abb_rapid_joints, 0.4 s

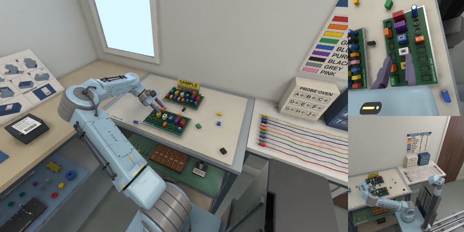R joints 9 62 -65 88 -17 91 -94, 336 -408 88, -74 -6 -67, -1 100 -8, 31. Torso joints 482. Base. Head -63 43. Camera -22 111 625, 33 -65 -68, -89 -45 0
MoveAbsJ [9.2,62.4,-64.5,88.0,-17.2,91.0,-94.5], vmax, fine, tool0;
g_MoveTo 30.7;
Set_torso [482.5];
Set_base [0.0,0.0,0.0];
Set_head [-63.0,43.0];

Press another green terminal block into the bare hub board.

MoveAbsJ [9.3,50.5,-68.4,108.6,10.7,57.6,-88.1], vmax, fine, tool0;
g_MoveTo 26.7;
Set_base [0.1,0.0,0.0];
